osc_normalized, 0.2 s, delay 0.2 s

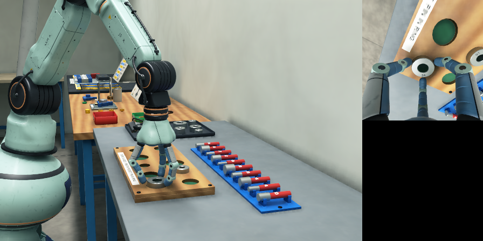R 264 -372 30, 0 0 -100, 100 1 0, 54, tips 0 -34 146, 31 18 146, -31 19 146. Base. Camera 53 -1337 380, 27 94 -20, 96 -27 0

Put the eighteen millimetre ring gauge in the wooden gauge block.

[0.088, 0.222, 0.034, 0.000, 0.000, 0.000, 0.09, 0.000, 0.000, 0.000, 0.000, 0.000, 0.000, 0.000, 0.000, 0.000, 0.000, 0.000, 0.000]
